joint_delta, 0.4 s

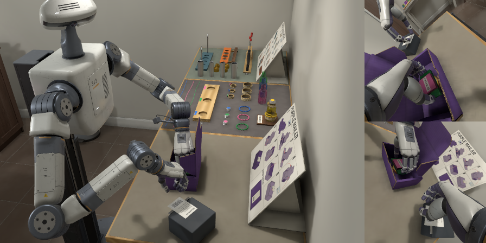R joints 12 46 -20 130 52 -76 2, 429 -185 929, 0 0 -100, 73 68 0, 20, tips 15 30 124, 21 65 125, 4 65 125, -13 66 122, -28 68 109. L joints 36 33 -59 114 55 -66 -18, 423 15 871, 8 2 -100, -18 98 1, 68, tips 15 -4 124, 21 -88 126, 4 -87 125, -12 -86 122, -27 -86 110. Torso joints 741. Base. Camera 675 -1061 1765, -19 83 -53, 98 20 -3

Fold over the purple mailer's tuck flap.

R494487490521464487537502t500498501i500500501m500500501l500500500 L514508511537511471525499t500498500i500499500m500498500r500499500l500497500 B500500500
